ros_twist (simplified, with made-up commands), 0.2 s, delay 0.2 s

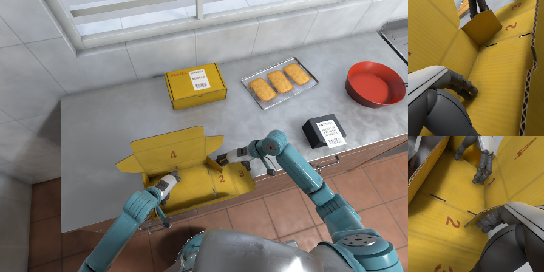R 391 -160 930, -7 3 -100, 37 93 0, 96, tips 15 -12 123, 20 106 124, 4 106 125. L 366 101 916, 2 0 -100, -75 66 -2, 88, tips 15 5 124, 21 -98 125, 4 -98 125. Base. Camera 147 39 1777, 43 -13 -89, -26 -97 1

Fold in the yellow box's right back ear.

right_twist: {linear: {x: 0.021, y: 0.143, z: -0.002}, angular: {x: -0.05, y: -0.27, z: 0.55}}
right_gripper: {position: 0.096}
right_thumb: {thumb_x: 0.000, thumb_y: 0.000, thumb_z: 0.000}
right_index: {index_x: 0.000, index_y: 0.000, index_z: 0.000}
right_middle: {middle_x: 0.000, middle_y: 0.000, middle_z: 0.000}
left_twist: {linear: {x: 0.000, y: 0.000, z: 0.000}, angular: {x: 0.00, y: 0.00, z: 0.00}}
left_gripper: {position: 0.089}
left_thumb: {thumb_x: 0.000, thumb_y: 0.000, thumb_z: 0.000}
left_index: {index_x: 0.000, index_y: 0.000, index_z: 0.000}
left_middle: {middle_x: 0.000, middle_y: 0.000, middle_z: 0.000}
cmd_vel: {linear: {x: 0.000, y: 0.000}, angular: {z: 0.00}}
